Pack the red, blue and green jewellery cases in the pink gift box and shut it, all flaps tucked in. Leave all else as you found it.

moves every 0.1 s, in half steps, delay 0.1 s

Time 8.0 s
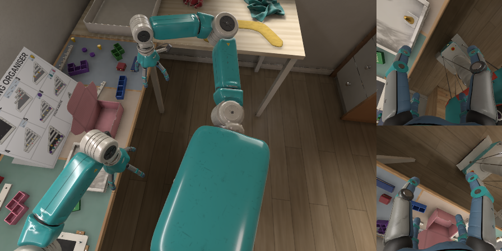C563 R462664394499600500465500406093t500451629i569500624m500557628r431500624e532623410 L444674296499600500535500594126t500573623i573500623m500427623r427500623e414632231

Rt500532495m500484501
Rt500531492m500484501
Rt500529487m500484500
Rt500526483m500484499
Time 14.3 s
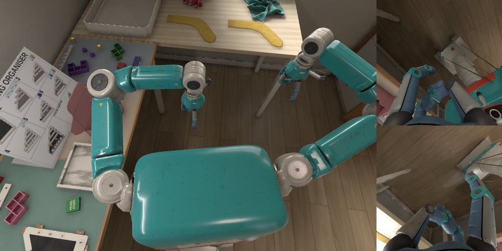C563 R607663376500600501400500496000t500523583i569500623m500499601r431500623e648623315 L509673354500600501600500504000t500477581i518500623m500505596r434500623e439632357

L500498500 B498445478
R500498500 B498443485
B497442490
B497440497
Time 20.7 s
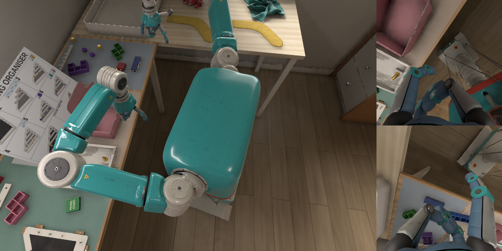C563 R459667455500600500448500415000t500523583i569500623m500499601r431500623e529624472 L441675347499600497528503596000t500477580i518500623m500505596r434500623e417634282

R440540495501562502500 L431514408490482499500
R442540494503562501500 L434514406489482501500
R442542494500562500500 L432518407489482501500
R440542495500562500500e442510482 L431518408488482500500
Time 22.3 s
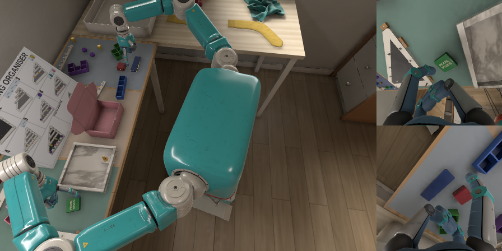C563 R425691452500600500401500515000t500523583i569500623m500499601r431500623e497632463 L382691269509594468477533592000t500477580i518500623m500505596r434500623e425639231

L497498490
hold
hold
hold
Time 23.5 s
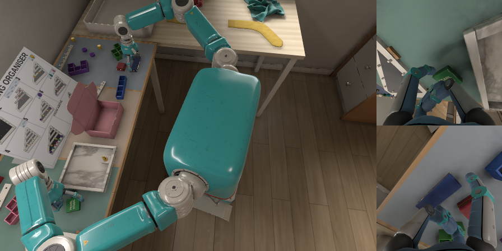C563 R426704452500600500401500514000t500523583i569500623m500499601r431500623e496636463 L382705269508594467479534592000t500477580i518500623m500506596r434500623e424645232

L502504499
hold
hold
Ri497500500r503500500
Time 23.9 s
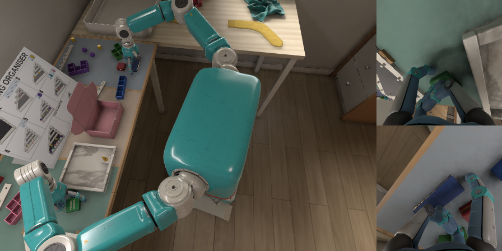C563 R426707452500600500401500514000t500523583i569500623m500499601r431500623e496638464 L382708269507594467480534592000t500477580i518500623m500506596r434500623e424646232

Ri496500500r504500500
Ri496500500r504500500
Ri496500500r504500500
Ri495500500r505500500
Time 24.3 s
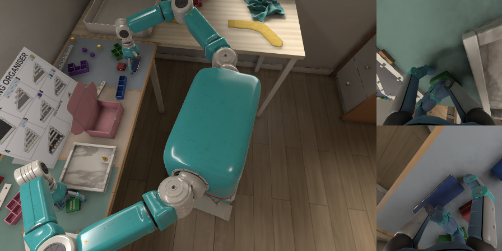C563 R426707452500600500401500514000t500523583i565500624m500499601r435500624e496638464 L382708269507594467480534592000t500477580i518500623m500506596r434500623e424646232

Ri495500500r505500500
Ri495500500r505500500
Ri495500500r505500500
hold
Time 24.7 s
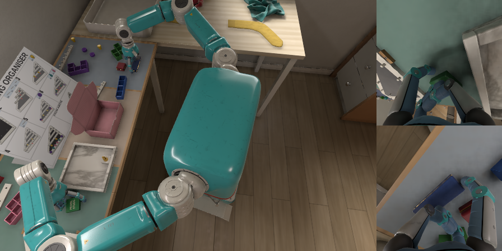C563 R426707452500600500401500514000t500523583i560500624m500499601r440500624e496638464 L382708269507594467480534592000t500477580i518500623m500506596r434500623e424646232

hold
Ri496500499r504500499 Li493500500r506500500
Lr509500501
Ri496500499r504500499 Li493500500r509500501
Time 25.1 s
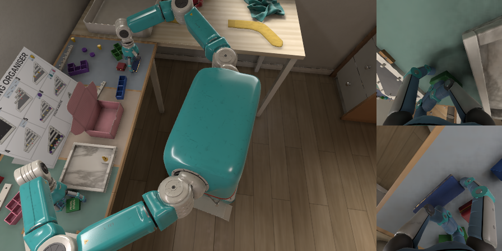C563 R426707452500600500401500514000t500523583i558500623m500499601r442500623e496638464 L382708269507594467480534592000t500477580i516500623m500506596r437500623e424646232

Ri494500500r506500500 Li493500499r508500500
Ri493500501r508500501 Li492500499m500507489r507500500
Ri491500501m500492490r509500501 Li494500499r505500499
hold
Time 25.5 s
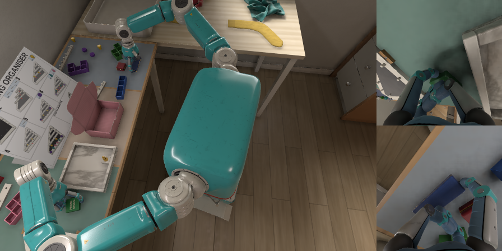C563 R426707452500600500401500514000t500523583i558500622m500499601r443500622e496638464 L382708269507594467480534592000t500476580i508500623m500506596r446500624e424646232

Li495500498r504500499
Li493500497r506500499
Li492500496r508500500
Li491500495r510500500
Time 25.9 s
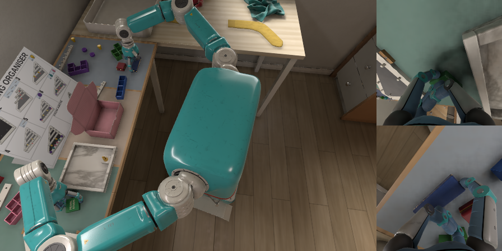C563 R426707452500600500401500514000t500523583i557500622m500498600r443500622e496638464 L382708269507594467480534592000t500477580i507500623m500506597r447500622e424646232

Lt500500504i490500494m500507489r512500501
R500492500 L502492499
R500468500 L500466500
R502440499 L500438500
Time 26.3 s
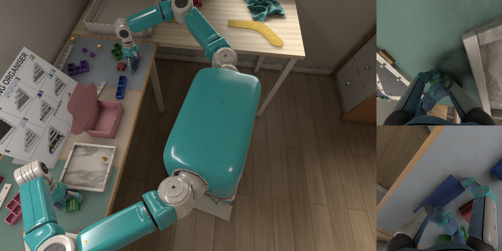C563 R426706452500600500401500514000t500523582i557500622m500498599r443500622e496637464 L382707269508594466480534592000t500477580i506500623m500505596r447500623e424645232

R502420495 L504416503500504500500
R499416482 L507410505500512500500
R495432450e490466483 L514428517500534500500
R490452416e476470472 L522454527500554500500
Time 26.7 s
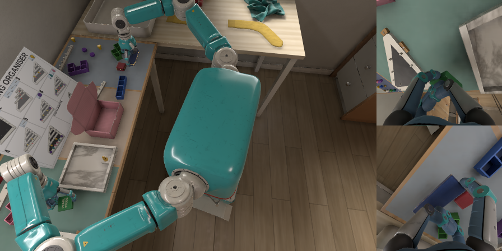C563 R425690449500600500401500514000t500523582i557500622m500497598r443500622e496630462 L382690270505594466486534593000t500477580i506500623m500506596r447500623e425638231

R487474395e463480466 L526476531500566500500
R485488387e455488461 L529488532500568500500
R485492382e452490456 L530492534502568499500
R485494382e452492451 L528492535502568499500
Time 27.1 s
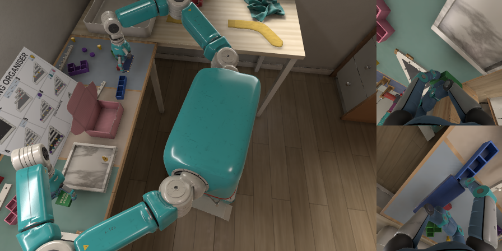C563 R422686427500600500401500514000t500523582i557500622m500497598r443500622e488627453 L388685277488594467531535588000t500477580i506500623m500506596r447500623e427636229

R484494385e451492445 L527492533500566500500
R486494384 L529492532500568500500
R486494384 L529494532502568499500
R485494382 L527494533502568499500
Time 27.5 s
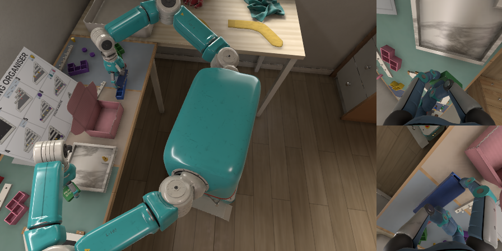C563 R419685405500600500401500514000t500523582i557500622m500497598r443500622e480625444 L392684284475594476567535566000t500477580i506500623m500506596r447500623e428635228

R483494383 L526492531502568499500
R486494384e459496413 L526492531500568500500e511492487
R486494389e465496412 L528492530500564500500e510494490
R486494396e470502414 L525492529502562499500e510496490
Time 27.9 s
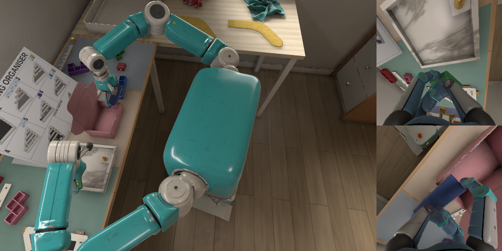C563 R416685379501600500401501514000t500523582i557500622m500497598r443500622e470625427 L398684291467594491591534525000t500477580i506500623m500506596r447500623e430634225

R490496416 L520494523502550499500
R494494439 L514494517500536500500
R497496470 L509496509500520500500
L504498503
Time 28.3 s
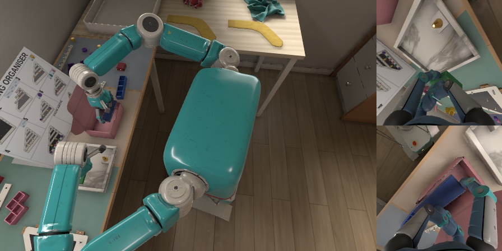C563 R413684360500600500401500514000t500523582i557500622m500497598r443500622e465626410 L402683297466594504593534488000t500477580i506500623m500506596r447500623e432634223

hold
R503496501
R502500499 L502496499
R497524499
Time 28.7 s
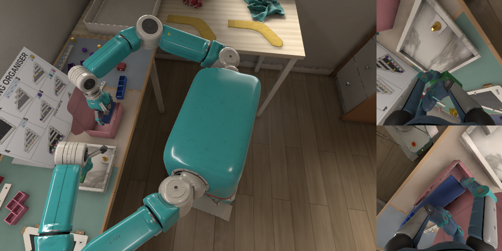C563 R413684360500600500401500514000t500523582i557500622m500497598r443500622e465626410 L402683297466594505593534487000t500477580i506500623m500506596r447500623e432634223

R494550501
R491562500
R488562500
R489558501e489534492
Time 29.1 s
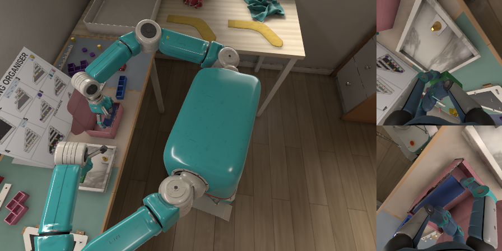C563 R411694360500600500401500514000t500523582i557500622m500497598r443500622e463632410 L402683297466594505593534487000t500477580i506500623m500506596r447500623e432634223

R492552502e493526492
R494538501
R497524499
R499508498
